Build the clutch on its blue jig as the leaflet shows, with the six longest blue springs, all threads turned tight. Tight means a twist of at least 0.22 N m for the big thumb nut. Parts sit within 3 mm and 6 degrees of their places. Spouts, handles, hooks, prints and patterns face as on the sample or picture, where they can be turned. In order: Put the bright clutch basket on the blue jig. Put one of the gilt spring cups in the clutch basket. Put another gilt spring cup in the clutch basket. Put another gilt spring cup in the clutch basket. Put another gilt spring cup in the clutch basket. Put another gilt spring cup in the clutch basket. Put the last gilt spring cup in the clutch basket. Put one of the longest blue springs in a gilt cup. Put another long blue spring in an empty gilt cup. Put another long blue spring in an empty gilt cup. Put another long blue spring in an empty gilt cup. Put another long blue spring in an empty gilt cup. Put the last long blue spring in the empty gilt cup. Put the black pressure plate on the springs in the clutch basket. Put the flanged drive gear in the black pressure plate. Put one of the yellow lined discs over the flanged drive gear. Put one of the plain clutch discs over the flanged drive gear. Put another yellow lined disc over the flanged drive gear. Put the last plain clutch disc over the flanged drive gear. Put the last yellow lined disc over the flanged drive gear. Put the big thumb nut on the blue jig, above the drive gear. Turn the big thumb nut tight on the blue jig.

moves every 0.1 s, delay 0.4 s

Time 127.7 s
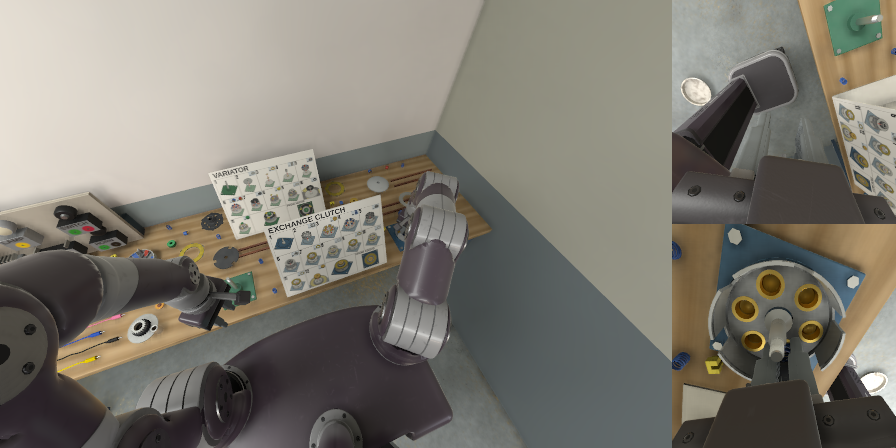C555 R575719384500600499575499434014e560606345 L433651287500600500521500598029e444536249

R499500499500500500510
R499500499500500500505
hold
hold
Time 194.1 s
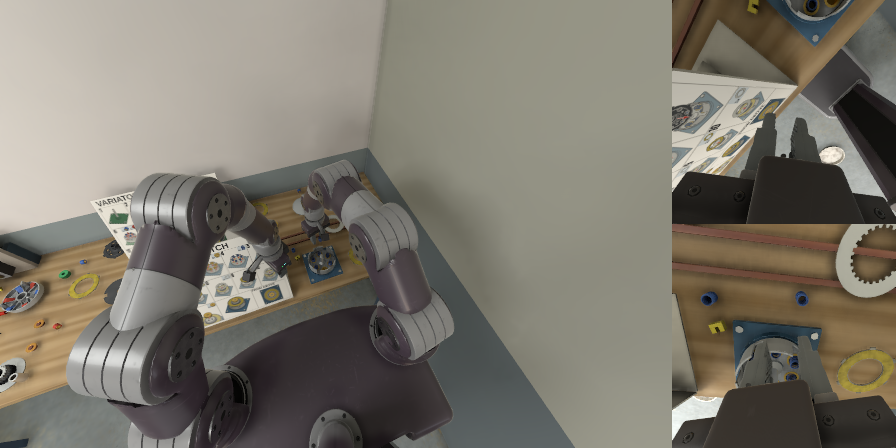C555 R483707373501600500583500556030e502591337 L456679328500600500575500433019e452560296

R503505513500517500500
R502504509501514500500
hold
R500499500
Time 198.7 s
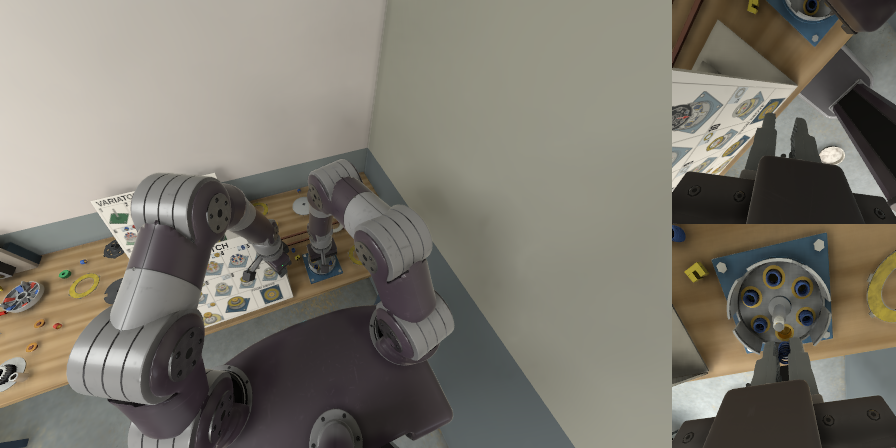C555 R489710348501600500595499532014e501584329 L456679328500600501575500433019e452560296

R500499499
hold
R500500499
R501501499
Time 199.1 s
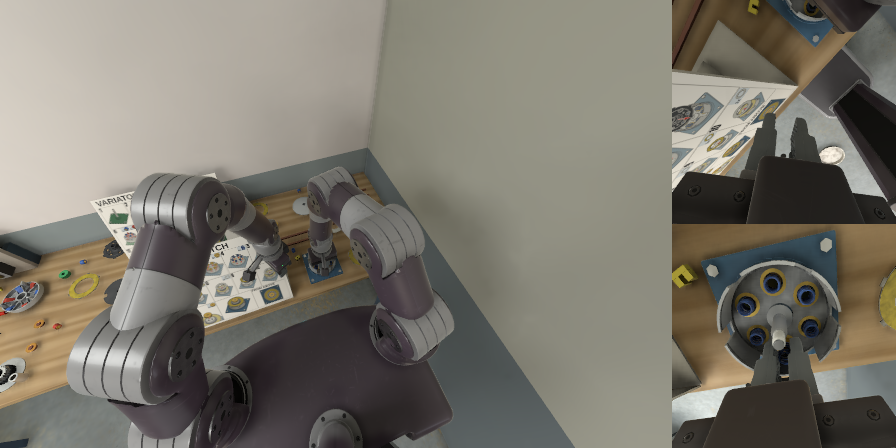C555 R489716348500600500595499532014e500590330 L456679328500600500575500433019e452560296

R501502500
R500503500
R500503500
R500504499
R500505499
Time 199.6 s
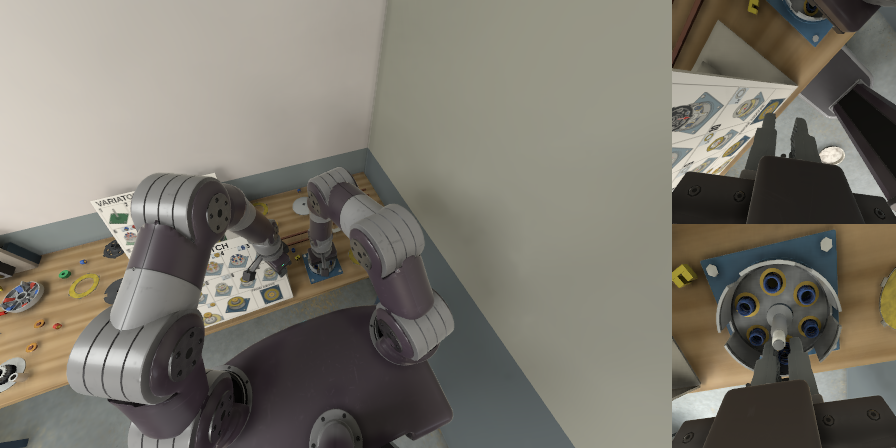C555 R490716348500600500595499532014e500591331 L456679328500600500575500433019e452560296

R500505499
R500503499
hold
hold
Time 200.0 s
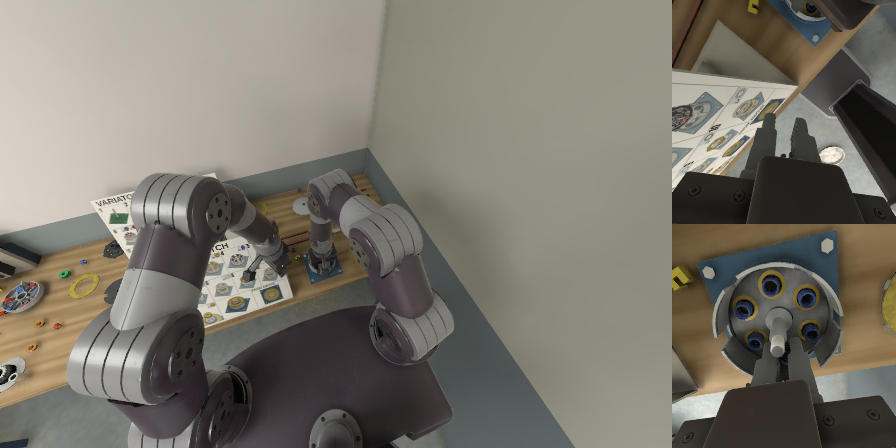C555 R489718348500600500595499532014e499593331 L456679328500600500575500433019e452560296

R500499499500500500510 L494489496
R500498499500500500505 L487477494499500500500
R500491499 L482468492
R500483498 L479463491
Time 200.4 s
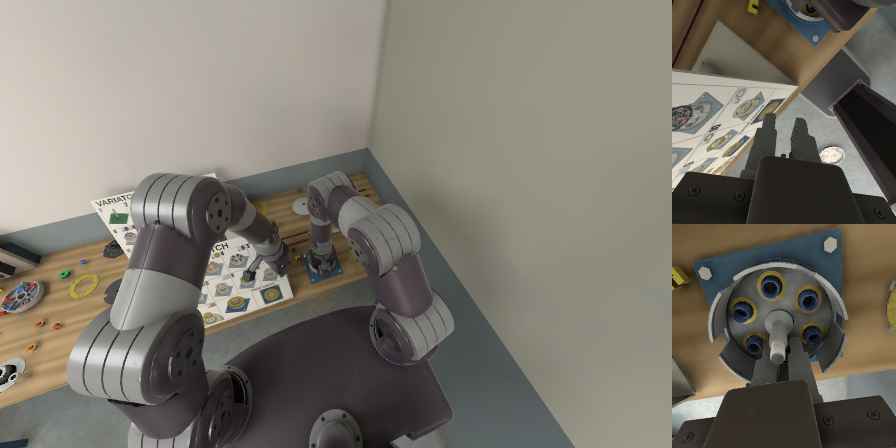C555 R489720348500600500595499532014e499594331 L456679328500600500575500433019e452560296

R501475498 L477461491
R500468499 L477461491
R498461500 L481467492
R496455502500500500521 L485474494
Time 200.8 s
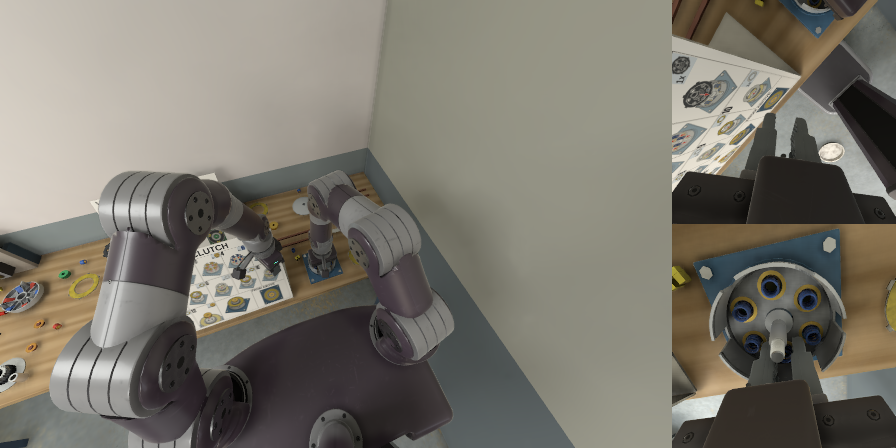C555 R489718348500600500595500532019e499592331 L451671326500600500575500433019e449553290

R492454504499500500500 L492486496
R488453507 L498494498
R486453508
R485454508499500500500
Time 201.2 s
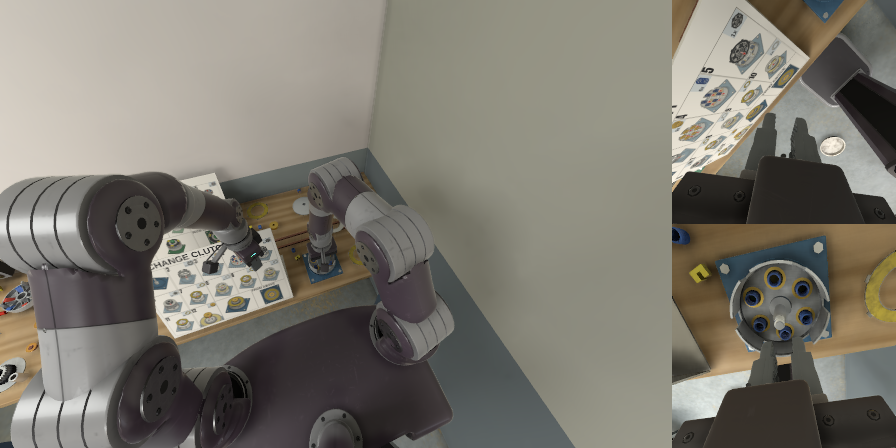C555 R489704348500600501595500532019e502580328 L441655323500600500575500433019e444544279

R484454509 L500500499
R484455509
R484454509500499500500
R485456509
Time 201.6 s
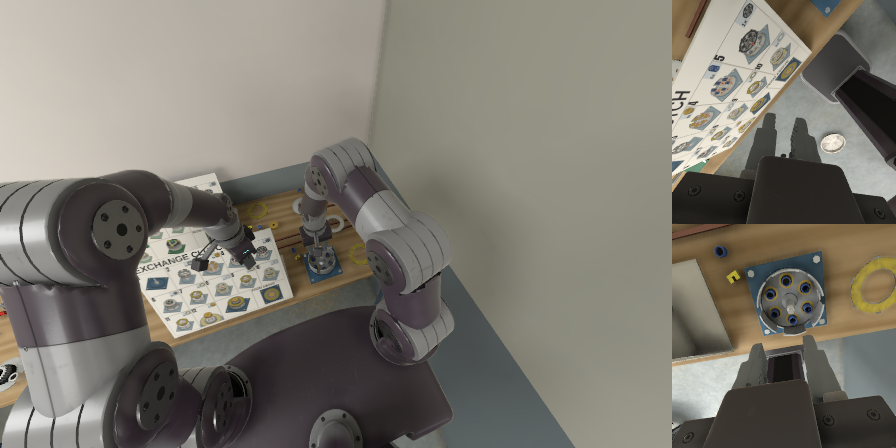C555 R484684351500600501595500532040e504566321 L439651322500600500575500433019e443542276

R486461508
R489469506499500500500
R494482503
hold
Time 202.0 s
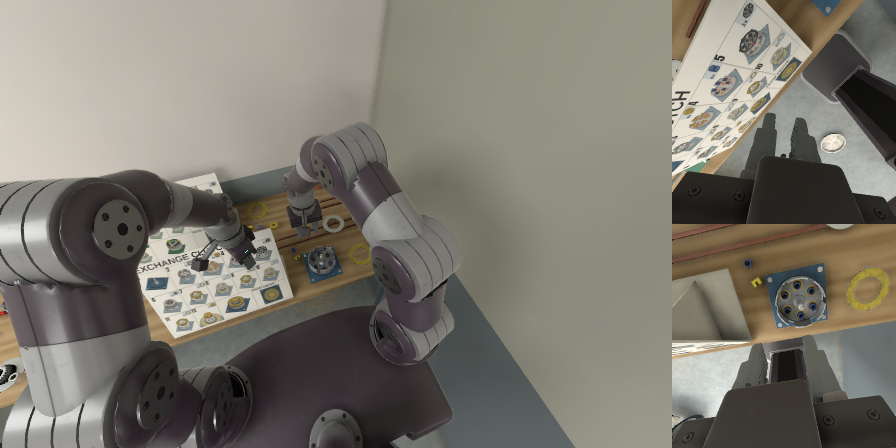C555 R477664356500600500595500533040e506556315 L439651322500600499575500433019e443542276

R500499500
hold
R501499499
hold
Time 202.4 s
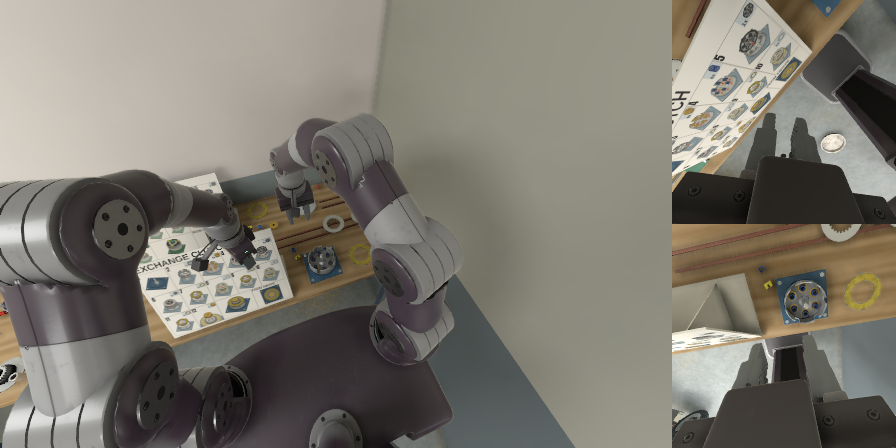C555 R472651359500600500594500533040e506552313 L439651322500600500575500433019e443542276

hold
R501499498 L501499498
hold
L501499499
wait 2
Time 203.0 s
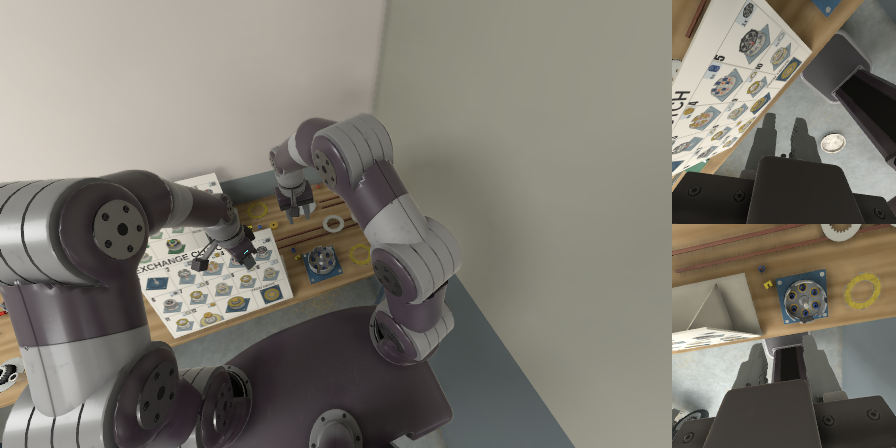C555 R472651359500600500594500533040e506552313 L439651322500600500575500433019e443542276

B501501500
B502505500
B504511500
B506517500
B508522500
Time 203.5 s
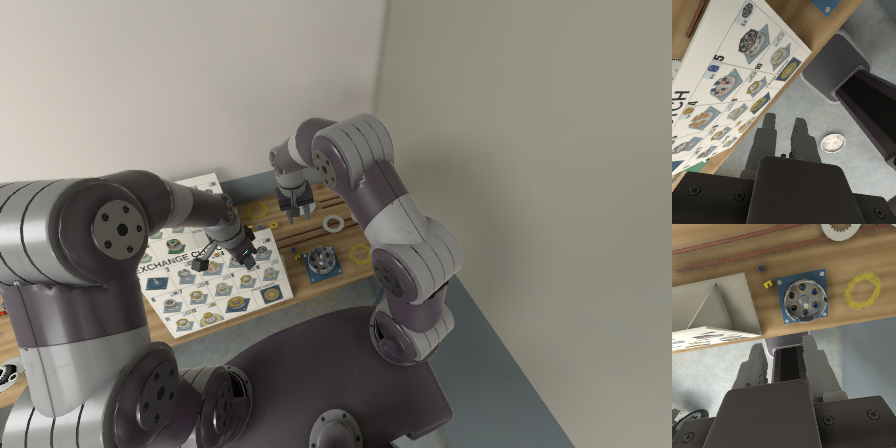C555 R472651359500600500594500533040e506552313 L439651322500600500575500433019e443542276

B511527500
B513533500
B514538500
B516542500
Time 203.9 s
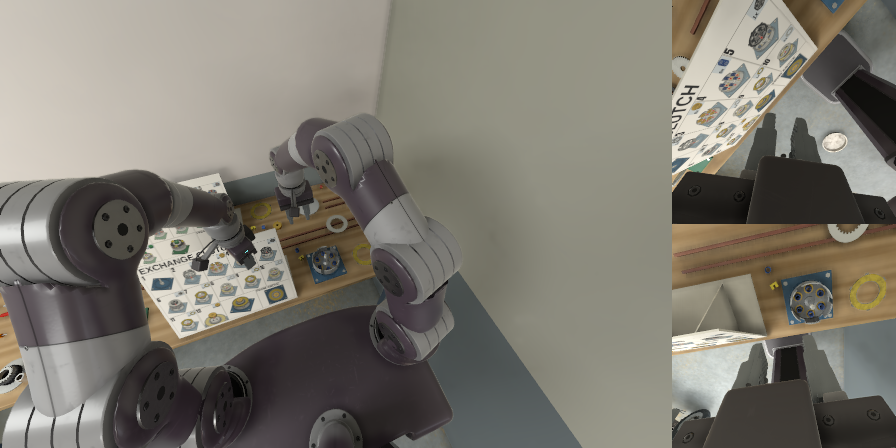C555 R472651359500600500594500533040e506552313 L439651322500600499575500433019e443542276

R499499498 B518546500
B519550500
B520554500
B522557500
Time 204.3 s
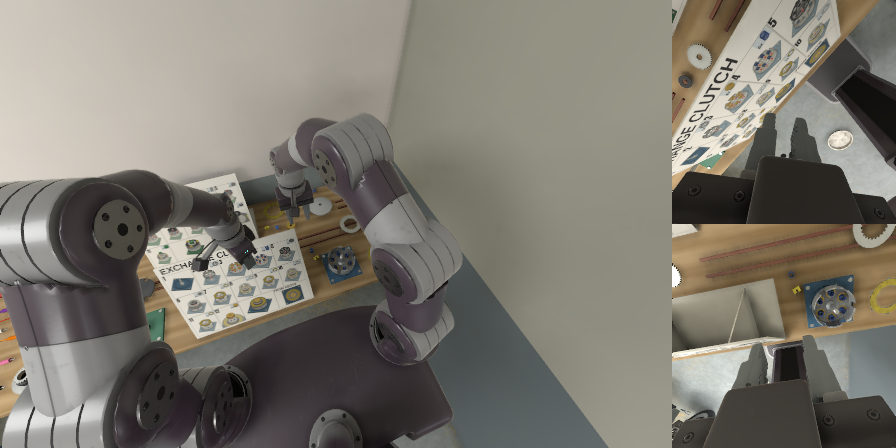C555 R472651359500600500594500533040e508552313 L439651322500600499575500433019e445542276

B523560500
B524562500
B525565500
B526567500
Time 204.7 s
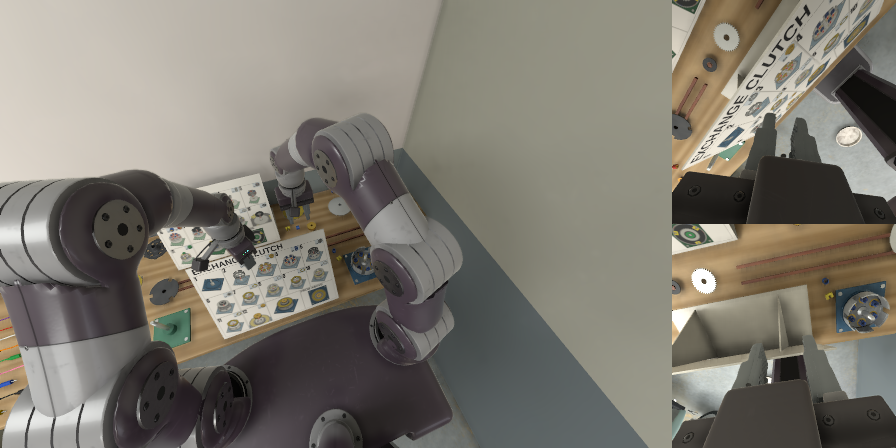C555 R472651359500600500594500533040e509552313 L439651322500600499575500433019e446542276

B526567500
B526568500
B526568500
B525566500
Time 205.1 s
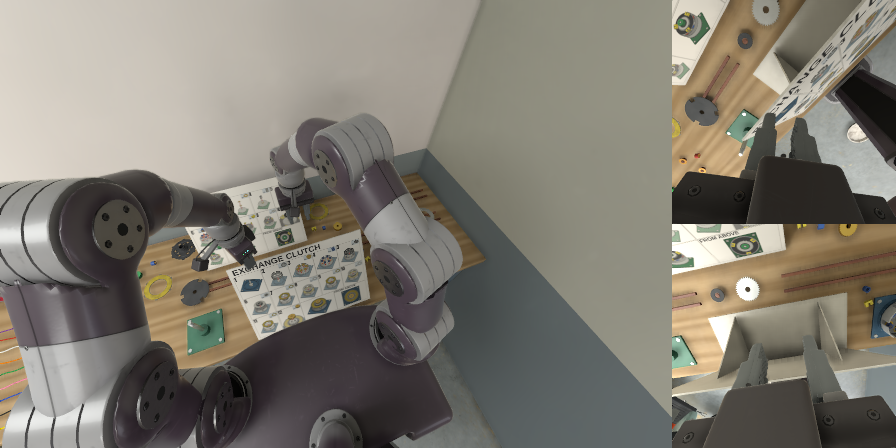C555 R472651359500600500594500533040e506552313 L439651322500600499575500433019e443542276

B525565500
B524564500
B524563500
B523561500
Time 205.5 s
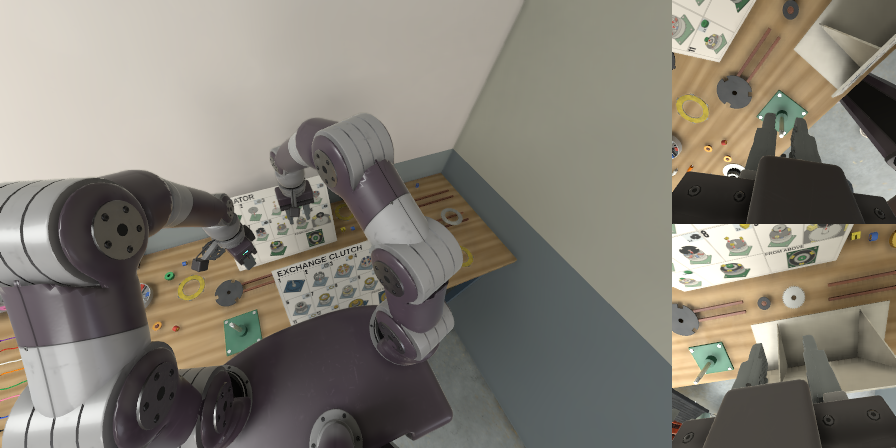C555 R473651359500600500594500533040e507552313 L440651322500600500575500433019e444542276

B522557500
B521555500
B520551500
B518547500
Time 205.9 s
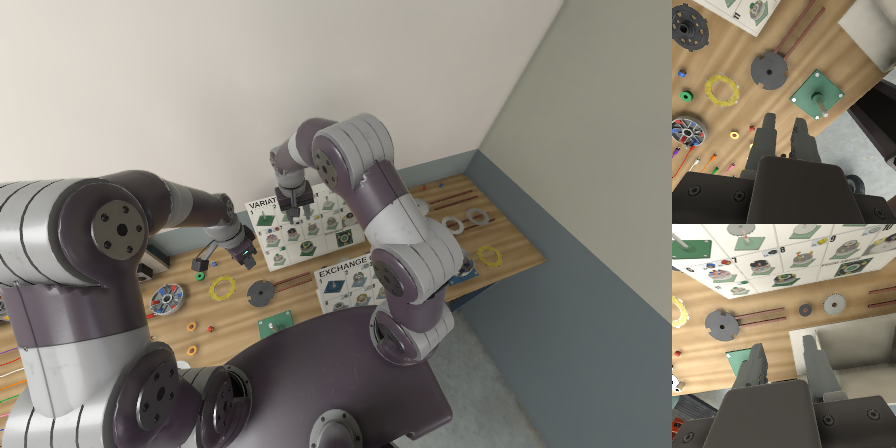C555 R473651359500600500594500533040e507552313 L440651322500600500575500433019e444542276

B516542500
B515538500
B513533500
B511528500
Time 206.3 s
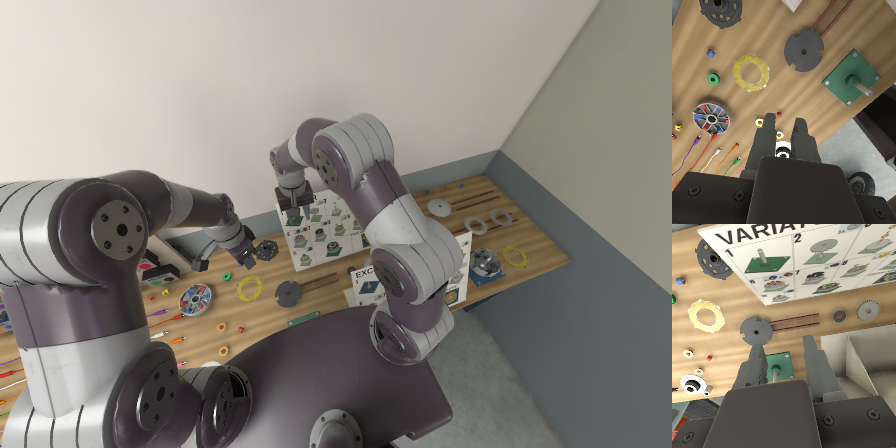C555 R473651359500600500594500533040e510552313 L440651322500600500575500433019e447542276

B509524500
B507518500
B504511500
B502506500
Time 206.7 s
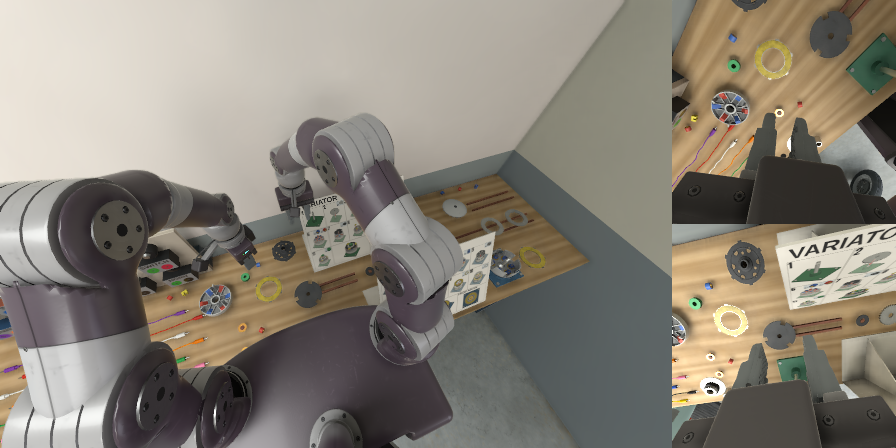C555 R473651359500600500594500533040e509552313 L440651322500600500575499433019e446542276

hold
hold
hold
hold
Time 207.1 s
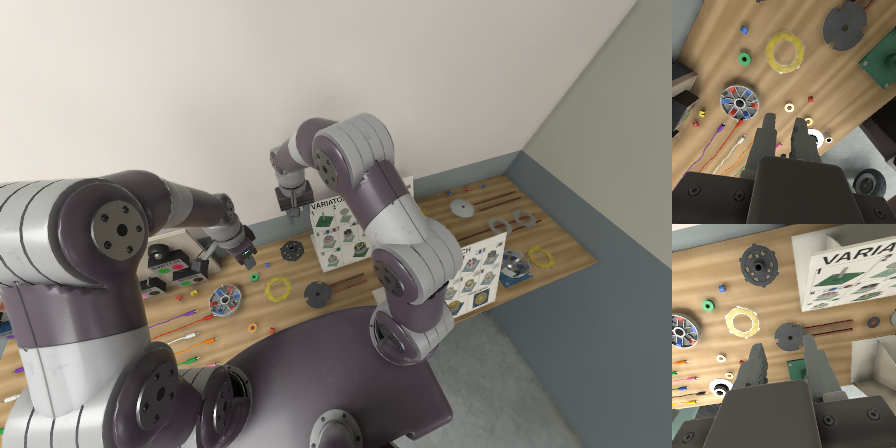C555 R473651359500600500594500533040e508552313 L440651322500600500575499433019e445542276

hold
hold
hold
hold
